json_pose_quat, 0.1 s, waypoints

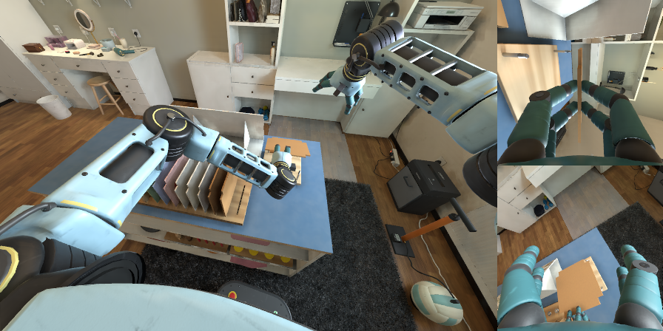R 733 -100 1156, 62 4 -79, -33 -89 -30, 112, tips 19 -66 131, 19 66 131, -19 66 131, -19 -66 131. L 604 34 965, 92 9 -39, 39 3 92, 0, tips 19 6 130, 19 -8 131, -19 -8 131, -19 6 131. Base. Head 17 50. Camera 130 22 1432, 62 19 -76, 29 -96 0
{"right": {"position": [0.733, -0.100, 1.156], "rotation": [0.093, -0.921, 0.211, -0.314], "gripper": 0.112, "thumb": [0.019, -0.066, 0.131], "index": [0.019, 0.066, 0.131], "middle": [-0.019, 0.066, 0.131], "ring": [-0.019, -0.066, 0.131]}, "left": {"position": [0.604, 0.034, 0.965], "rotation": [0.370, 0.562, 0.614, 0.412], "gripper": 0.000, "thumb": [0.019, 0.006, 0.130], "index": [0.019, -0.008, 0.131], "middle": [-0.019, -0.008, 0.131], "ring": [-0.019, 0.006, 0.131]}, "base": [0.000, 0.000, 0.000], "head": [0.295, 0.867]}

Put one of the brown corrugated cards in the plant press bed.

{"right": {"rotation": [0.092, -0.921, 0.211, -0.314]}, "left": {"position": [0.606, 0.034, 0.959], "rotation": [0.374, 0.558, 0.616, 0.412], "thumb": [0.019, -0.021, 0.111], "index": [0.019, 0.034, 0.095], "middle": [-0.019, 0.033, 0.095], "ring": [-0.019, -0.033, 0.095]}, "base": [0.000, -0.001, -0.001], "head": [0.291, 0.866]}
